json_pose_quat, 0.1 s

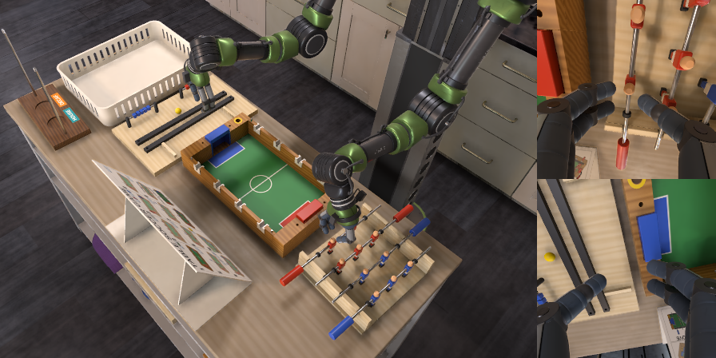R 566 -387 1057, 1 3 -100, 13 99 3, 43, tips 0 -30 145, 12 30 146, -12 29 147. L 577 199 980, 0 -10 -100, 5 99 -10, 23, tips 0 21 145, 12 -20 147, -12 -20 147. Base. Camera 1171 553 2056, -43 -45 -78, -73 68 1
{"right": {"position": [0.566, -0.387, 1.057], "rotation": [0.002, 0.066, 0.998, 0.015], "gripper": 0.043, "thumb": [0.000, -0.030, 0.145], "index": [0.012, 0.030, 0.146], "middle": [-0.012, 0.029, 0.147]}, "left": {"position": [0.577, 0.199, 0.980], "rotation": [0.000, -0.027, -0.998, 0.049], "gripper": 0.023, "thumb": [0.000, 0.021, 0.145], "index": [0.012, -0.020, 0.147], "middle": [-0.012, -0.020, 0.147]}, "base": [0.000, 0.000, 0.000]}

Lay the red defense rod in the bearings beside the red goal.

{"right": {"position": [0.566, -0.387, 1.056], "index": [0.012, 0.029, 0.146], "middle": [-0.012, 0.029, 0.146]}, "left": {"position": [0.576, 0.199, 0.976], "gripper": 0.024, "thumb": [0.000, 0.021, 0.146]}}
